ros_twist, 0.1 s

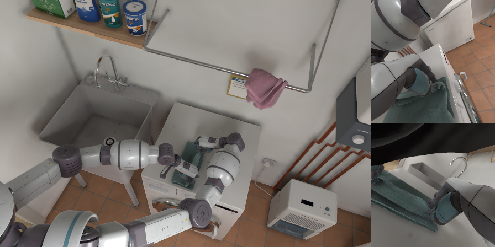R 654 -610 896, 11 33 -94, 31 88 35, 0, tips 23 40 153, 34 58 154, 6 58 153. L 465 -555 899, -1 -3 -100, 9 100 -3, 0, tips 22 -51 154, 31 -71 155, 6 -70 154. Camera -98 -508 2265, 56 -1 -83, 3 -100 4

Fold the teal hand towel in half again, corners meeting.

right_twist: {linear: {x: 0.003, y: 0.003, z: 0.000}, angular: {x: 0.00, y: 0.00, z: 0.00}}
right_gripper: {position: 0.000}
right_thumb: {thumb_x: 0.000, thumb_y: 0.000, thumb_z: 0.000}
right_index: {index_x: 0.000, index_y: 0.000, index_z: 0.000}
right_middle: {middle_x: 0.000, middle_y: 0.000, middle_z: 0.000}
left_twist: {linear: {x: 0.002, y: 0.002, z: 0.000}, angular: {x: 0.00, y: 0.00, z: 0.00}}
left_gripper: {position: 0.000}
left_thumb: {thumb_x: 0.000, thumb_y: 0.000, thumb_z: 0.000}
left_index: {index_x: 0.000, index_y: 0.000, index_z: 0.000}
left_middle: {middle_x: 0.000, middle_y: 0.000, middle_z: 0.000}
